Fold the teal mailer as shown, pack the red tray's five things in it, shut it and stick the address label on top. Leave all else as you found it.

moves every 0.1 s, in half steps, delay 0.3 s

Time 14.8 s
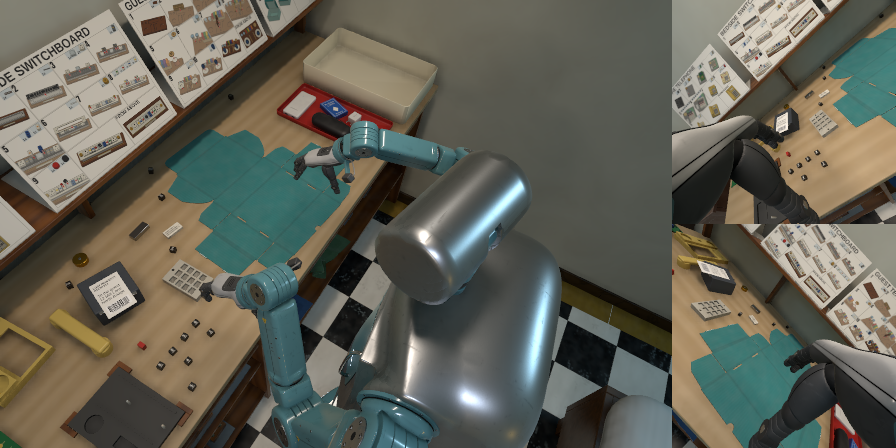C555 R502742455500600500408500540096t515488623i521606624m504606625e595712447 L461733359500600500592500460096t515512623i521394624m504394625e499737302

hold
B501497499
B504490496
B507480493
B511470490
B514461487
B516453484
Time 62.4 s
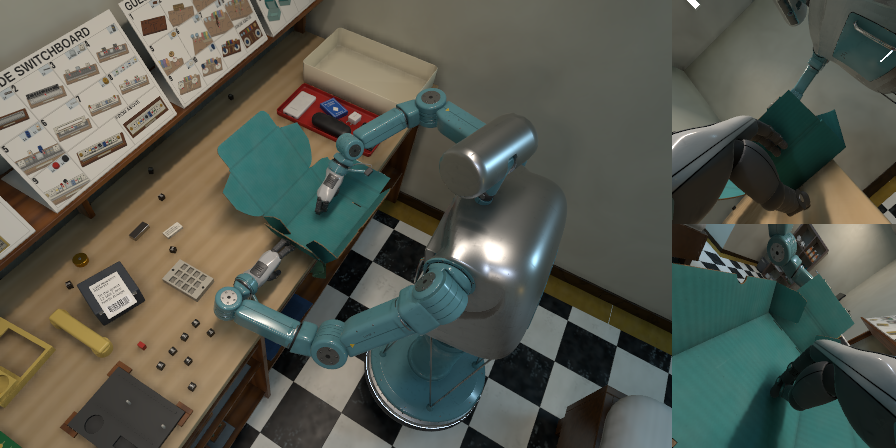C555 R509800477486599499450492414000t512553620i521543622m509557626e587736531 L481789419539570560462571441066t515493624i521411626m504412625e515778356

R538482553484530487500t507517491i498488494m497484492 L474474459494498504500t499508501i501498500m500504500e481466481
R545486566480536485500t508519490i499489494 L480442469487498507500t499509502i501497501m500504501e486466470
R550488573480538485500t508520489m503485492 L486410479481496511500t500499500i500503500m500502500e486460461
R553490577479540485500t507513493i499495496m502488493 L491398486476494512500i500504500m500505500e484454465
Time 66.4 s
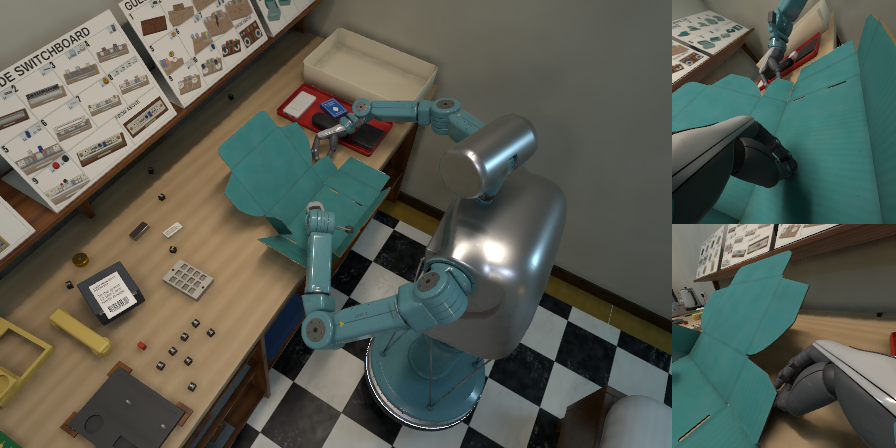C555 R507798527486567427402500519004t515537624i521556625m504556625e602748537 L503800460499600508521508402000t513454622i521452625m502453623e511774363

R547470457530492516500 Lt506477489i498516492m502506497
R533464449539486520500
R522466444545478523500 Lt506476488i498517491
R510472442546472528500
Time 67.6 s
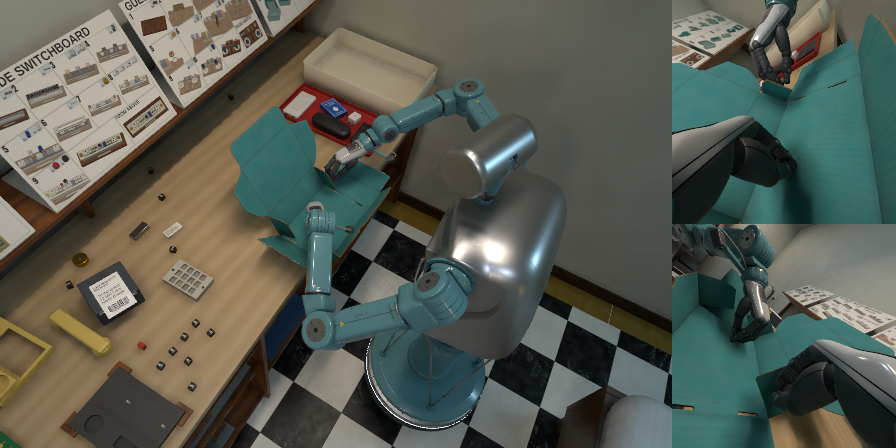C555 R516788500463592486421461453003t515537624i521556625m504555625e618734544 L503800460498600508521508403000t513454623i521451625m504452624e511774363

R458528485525466508500 Lt504480491i497514493m501506497
R472518493514480503500m500501500 Lt505482492m502505498
Lt505480491i498514493m501506497
R497502501m499502501 Lt506478489i500517492m501507496
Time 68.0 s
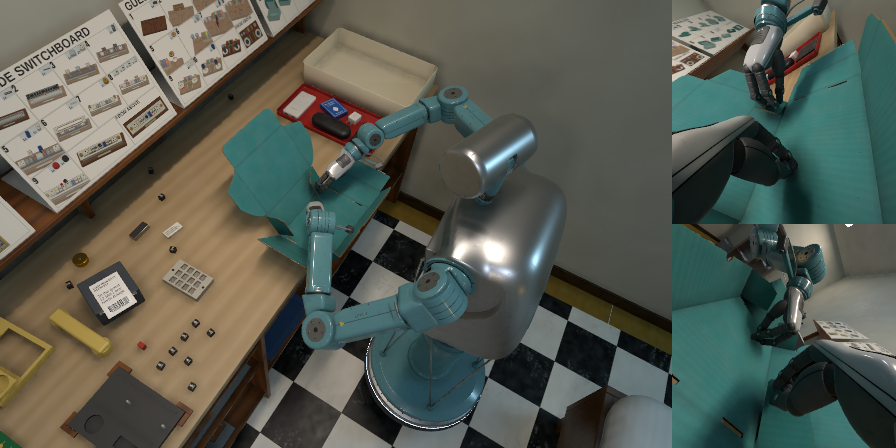C555 R507793493454588496446468422003t515537624i521556625m504555625e606740541 L503800460498600508521508403000t513452622i522452625m503452624e511774363

Lt506480490i501516492
Lt505482491i499515493m501506497
Lt505479489i498516492m500507496
Lt506476487i499518490m500509495
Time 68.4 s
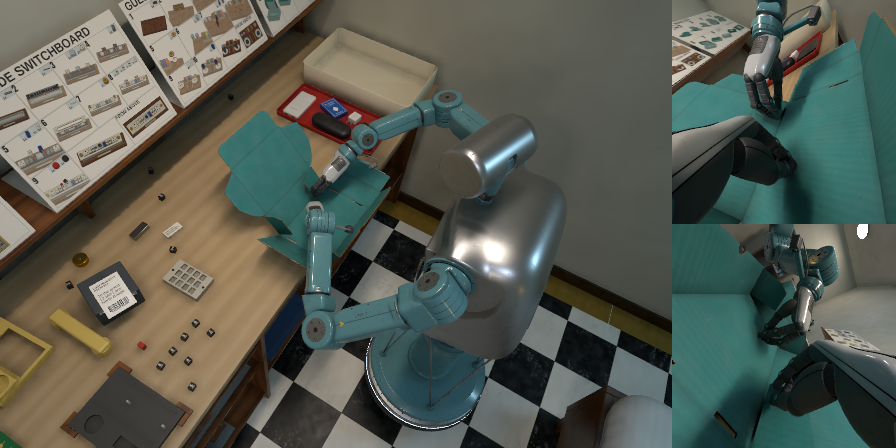C555 R505794492453588497451471418004t515537624i521556625m504556625e602742539 L503800460498600508521508403000t513452622i521451625m504451624e511774363

Lt506477488i499518491
Rm501501500 Lt506479489i499516492m502507496
hold
Rm501500500 Lt506480490
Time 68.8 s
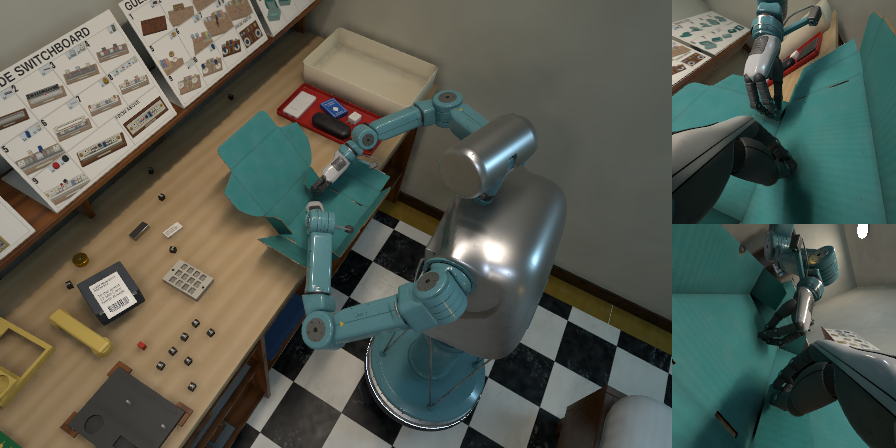C555 R505794492453588497451471418004t515537624i521556625m503557625e602742539 L503801460498600508521509403000t512451622i521452624m502452624e511774363

Lt507476486i498518490m502509495
Lt507474486i498519490m502510495
Lt507473485i498520489
Lt506473484m499511494
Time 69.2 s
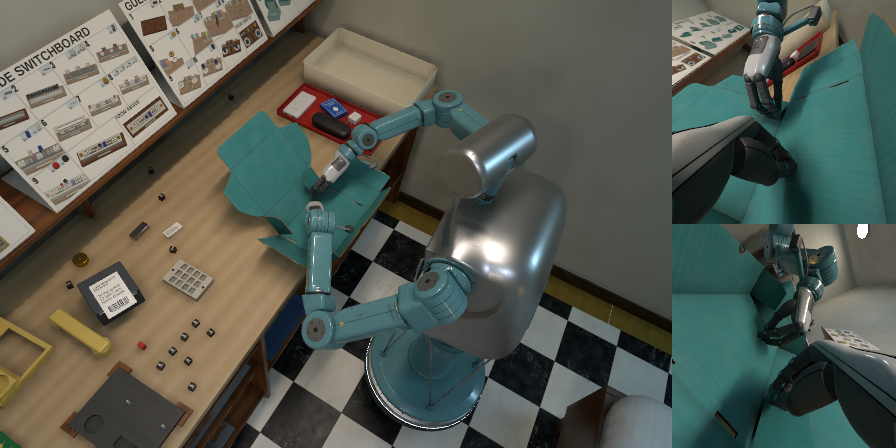C555 R505794492453588497451471418004t515537624i521556625m505557625e602742539 L503801460498600508521509403000t512451622i520452624m504451624e511774363

R501502498m499500500
hold
hold
hold
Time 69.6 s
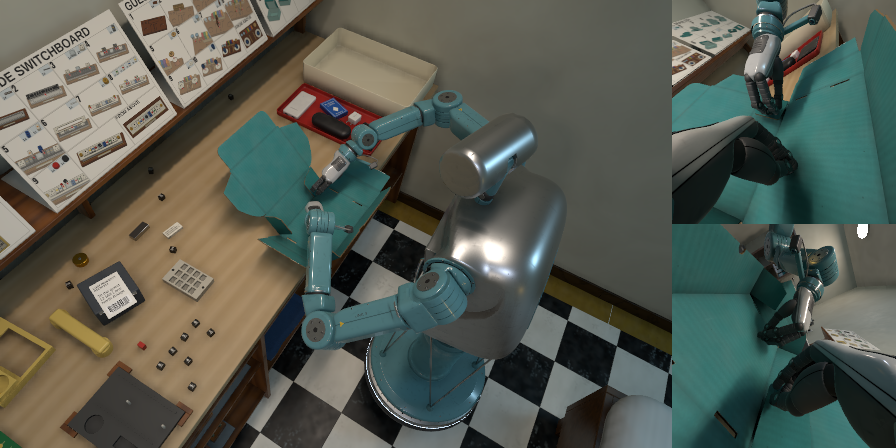C555 R505794492453588497451471418004t515537624i521556625m505556625e602742539 L503800460497600508521509403000t515451622i522452624m508451624e511774363

R521480511487518498500
R543458522473536495500e553446527
R547450531466542487500e559438526
R539450533462542478500e553454518
R532448539459542475500e550468512
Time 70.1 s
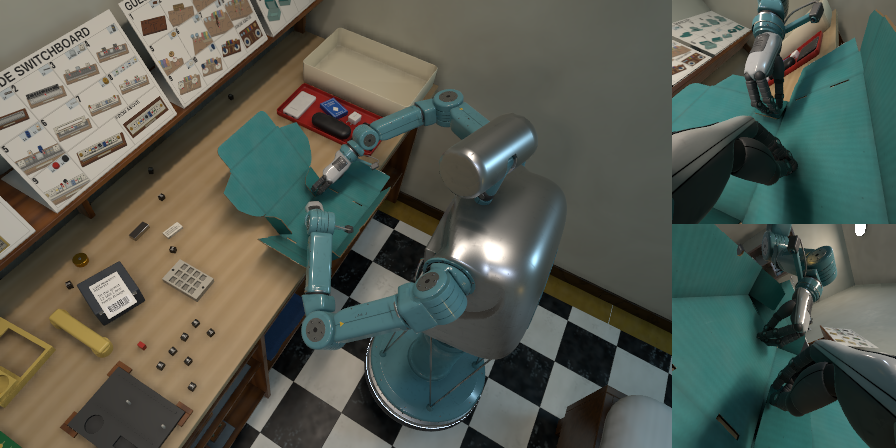C555 R507793493454588497446469422004t515537624i521556625m504556625e605741540 L503801460498600508521509403000t515451622i522453624m507451624e511774363

R529448544460540473500
R529448544463534476500
R535460541469522482500
R558498527488494496500
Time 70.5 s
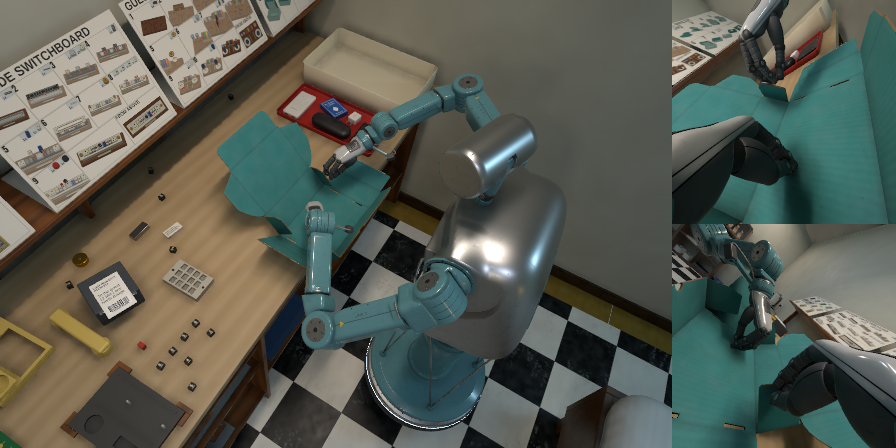C555 R516781500463592486421460453004t515537624i521556625m504556625e617730544 L503801460498600508521509403000t515451622i522453624m507451624e511774363

R583540509510468512500
R597560500520454522500
R601564500524450523500
R603564501526448524500
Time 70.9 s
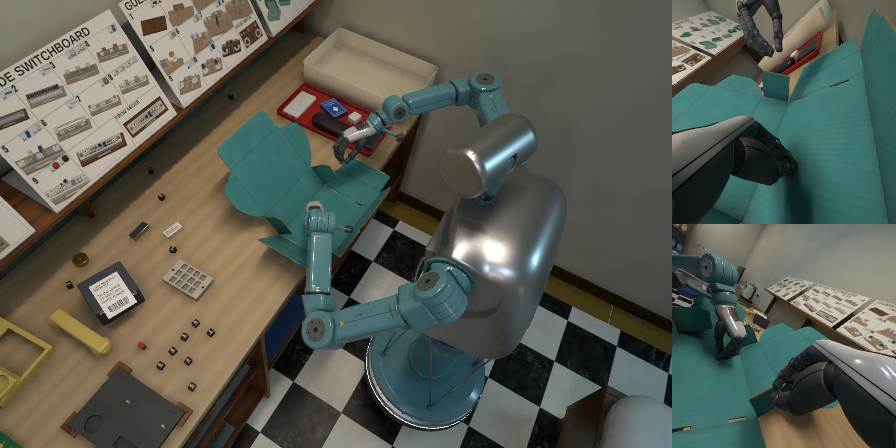C555 R526774507471591472412463472004t515537624i521556625m504556625e629729545 L503801460498600508521509403000t515451622i522453624m507451624e511774363

R603564501524448523500
R599562495521454520500
R594560488519462516500
R587552475511476510500
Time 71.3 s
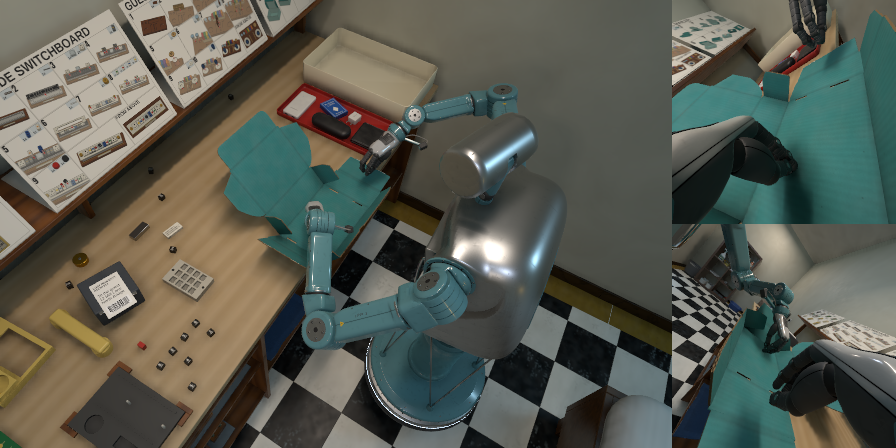C555 R547787508465590476435458437004t515537624i521556625m504556625e646736543 L503801460498600508521509403000t515451622i522453624m507451624e511774363

R574542461
R539530450
R501522446
R475516447
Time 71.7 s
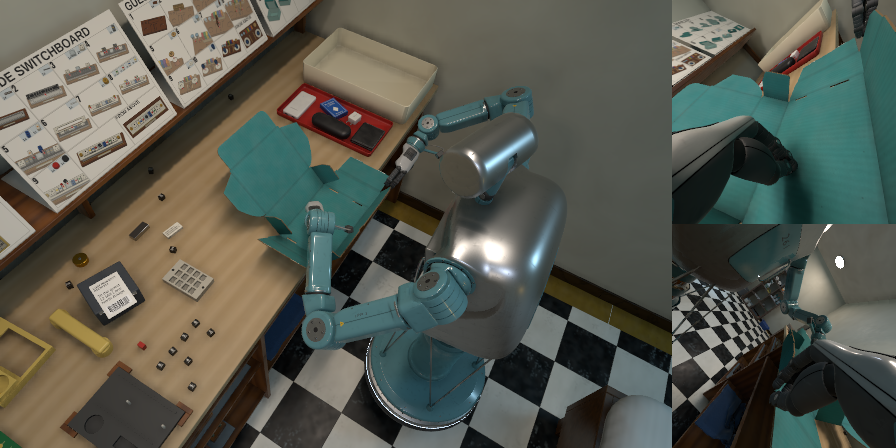C555 R568799505459589477459460418004t515537624i521556625m504556625e657734540 L503801460498600508521509403000t515451622i522453624m507451624e511774363

R467510447e463526510
R475504465
hold
hold
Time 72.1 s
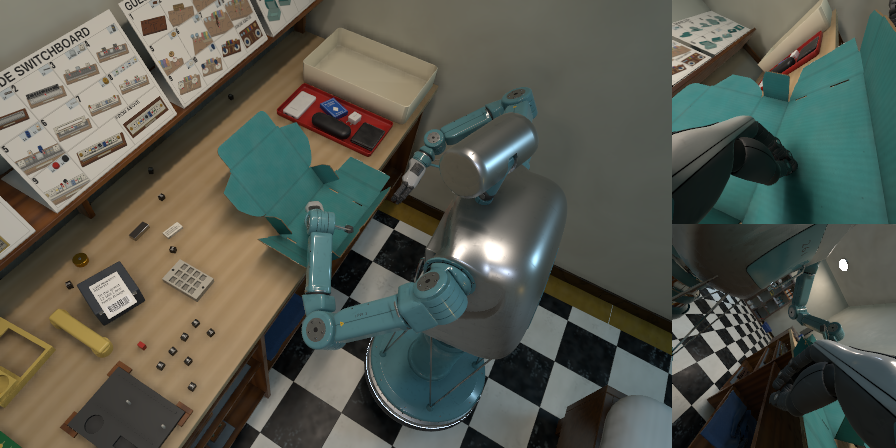C555 R571804494460589477460460417004t515537624i521556625m504556625e657736540 L503801460498600508521509403000t515451622i522453624m507451624e511774363

hold
R479494519498500499500
R461486536496498498500
R454476542493498496500
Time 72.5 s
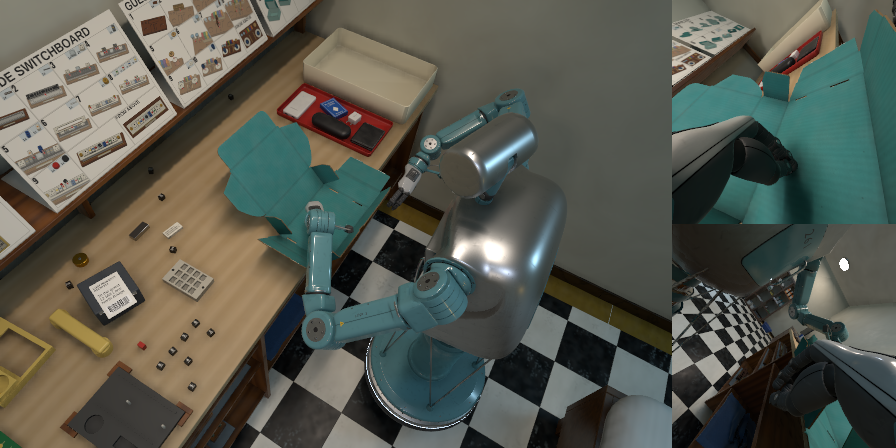C555 R568805489460589477460460417004t515537624i521556625m504556625e654738541 L503801460498600508521509403000t515451622i522453624m507451624e511774363

R452470541491500495500
R446468531491500495500m501500500
R439466518491500495500
R434468502492500494500e442506508
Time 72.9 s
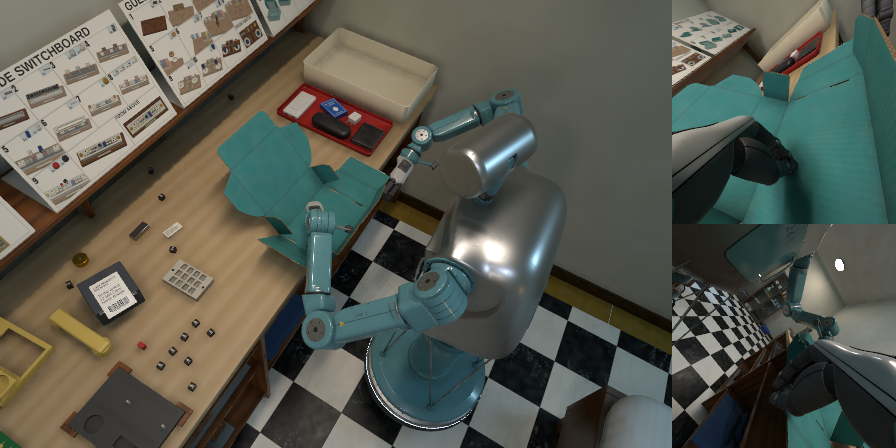C555 R560801496462588473460458419004t515537624i521556625m504556625e650739542 L503801460498600508521509403000t515451622i522453624m507451624e511774363

R434472489491500491500e436504507
R438478473490500488500
R441486461492500485500
R447492450492500476500m499500500
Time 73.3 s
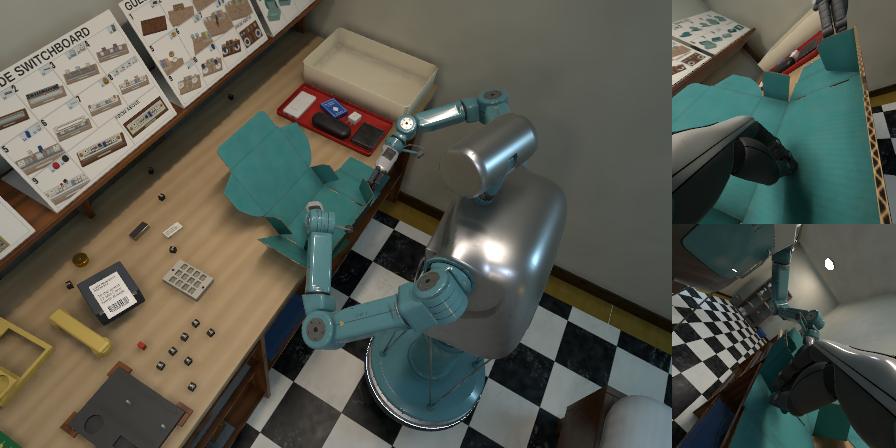C555 R547794498466588467458454421004t515537624i521556625m505556625e640741543 L503801460498600508521509403000t515451622i522453624m507451624e511774363

R455498443492500467500
R469508437494500463500e421486491
R483514437496498464500
R492516444497498467500
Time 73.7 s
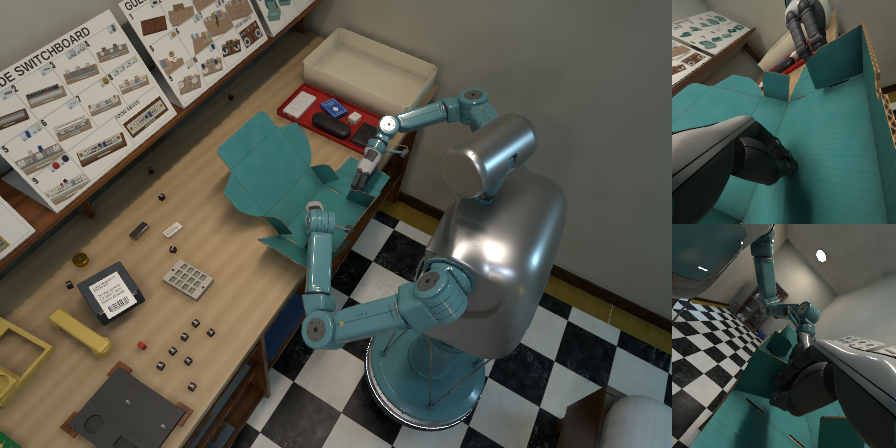C555 R536791489480590461452456424003t515537624i521556625m504556625e624743544 L503801460498600508521509403000t515451622i522453624m507451624e511774363

R501518454499498470500
R503512472500498482500
hold
hold
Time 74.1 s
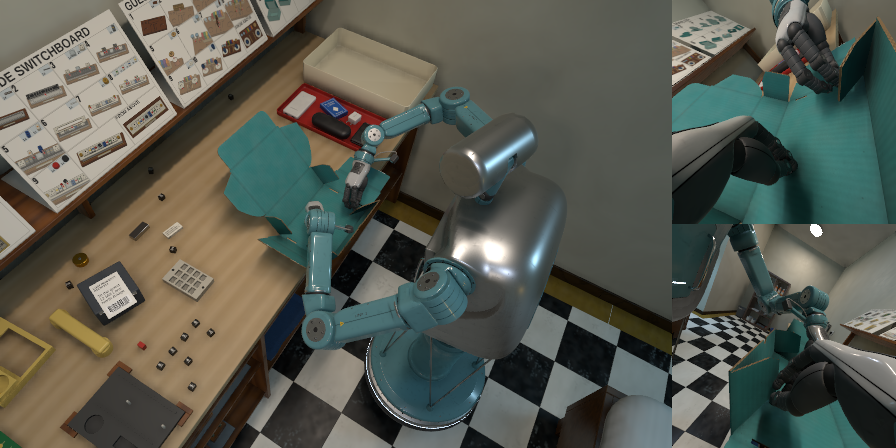C555 R534794476504591458443468425003t515537624i521555625m504556625e608741541 L503801460498600508521509403000t515451622i522453624m507451624e511774363

hold
Ri499501501
hold
hold
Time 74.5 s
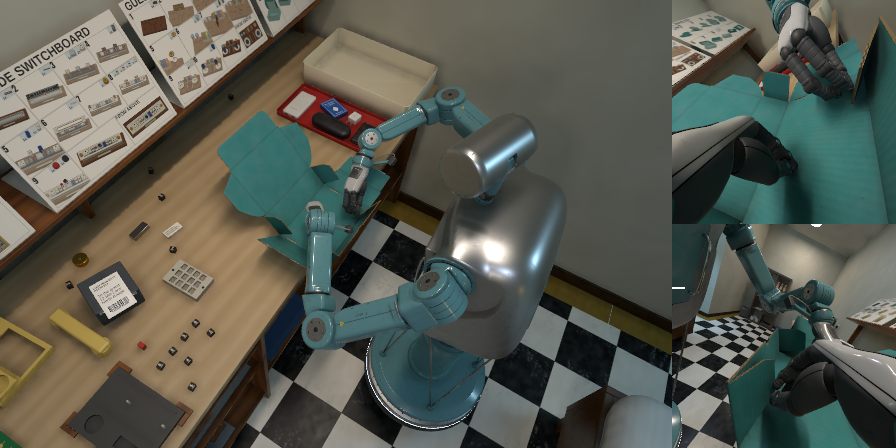C555 R534795474509590458442471424003t515537624i521556625m504556625e605740540 L503801460498600508521509403000t515451622i522453624m507451624e511774363

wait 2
R497486528500502518500i501500500
R498468557501504534500
R508456567503504538500
R518448561506502537500e574484518
R525440556508500533500e576476514
R528438550504502527500t500498500i500502499m500503500e570478509
